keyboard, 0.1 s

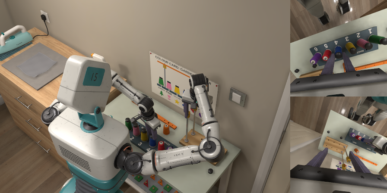R 177 1227 1072, 3 100 8, -90 0 44, 90. L -43 1442 1151, 8 99 6, -62 0 78, 33. Base. Camera 1554, -4 70 71, 100 6 0

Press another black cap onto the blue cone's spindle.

L> z3
